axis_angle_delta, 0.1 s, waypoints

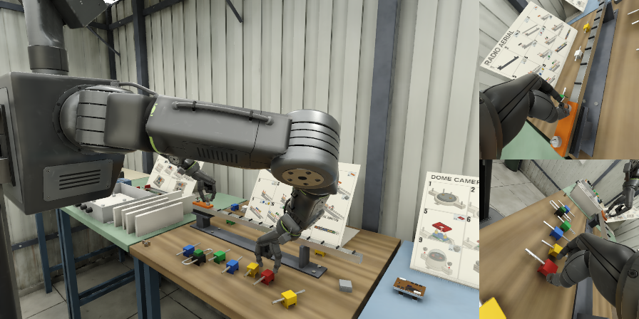R 433 -267 46, 0 0 -100, 0 100 0, 20, tips 13 17 105, 13 62 105, 6 36 62, -8 34 55, -18 33 50. L 557 104 125, 2 1 -100, -77 64 -1, 5, tips 14 -27 105, 13 -54 105, 6 -37 58, -8 -35 51, -18 -34 46. Base. Camera -132 -663 454, 74 65 -17, 66 -75 -1

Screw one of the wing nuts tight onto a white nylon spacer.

right position: 0.0 0.1 0.0; gripper: 2.0; thumb: 0.0 0.0 0.0; index: 0.0 0.0 0.0; middle: 0.0 0.0 0.0; ring: 0.0 0.0 -0.1; little: 0.0 0.0 -0.1
left position: 0.0 0.0 0.0; gripper: 0.8; thumb: 0.0 0.2 0.0; index: 0.0 -0.2 0.0; middle: 0.0 0.0 0.0; ring: 0.0 0.0 0.0; little: 0.0 0.1 0.1
base: 0.0 0.0 0.0
